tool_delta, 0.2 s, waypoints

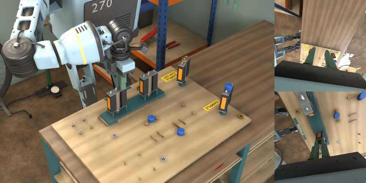R -57 775 978, 0 100 0, 53 0 -85, 9. L 347 585 1219, 0 100 0, 62 0 -78, 32. Base. Camera 1762, 0 64 77, 100 0 0

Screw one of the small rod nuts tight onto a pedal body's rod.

R501501500501500559491 L500500500 B500500500
